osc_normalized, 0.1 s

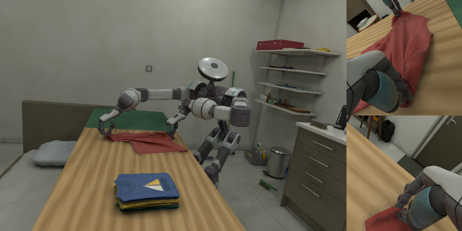R 965 -234 35, 0 0 -100, 90 -43 0, 0, tips 23 51 152, 36 65 154, 6 64 152. L 554 -30 23, -4 1 -100, -98 20 4, 0, tips 17 -61 148, 30 -56 152, 4 -65 156. Base. Camera 1806 1047 551, -74 -64 -22, -67 73 11

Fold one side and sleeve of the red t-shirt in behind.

[0.040, -0.013, 0.001, 0.000, 0.000, 0.000, 1.00, 0.000, 0.000, 0.000, 0.000, 0.000, 0.000, 0.000, 0.000, 0.000, 0.000, 0.004, 0.000, 0.000, 0.000, 0.000, 1.00, 0.000, 0.000, 0.000, 0.000, 0.000, 0.000, 0.000, 0.000, 0.000, 0.000, 0.000, 0.000]
